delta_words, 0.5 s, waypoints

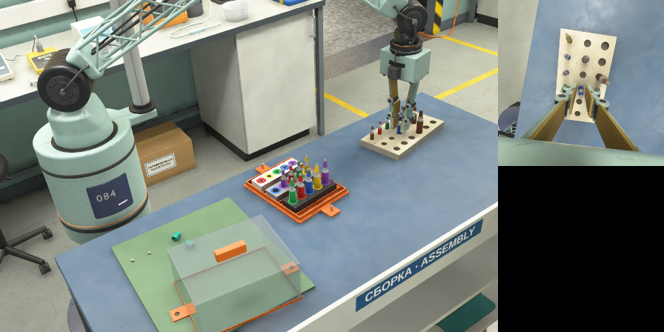R 390 870 1457, 0 100 0, 69 0 -73, 23. Base. Camera 930, -5 56 83, 100 9 0

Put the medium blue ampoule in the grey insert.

R up 4 tipaway 0 close 11 B500500500
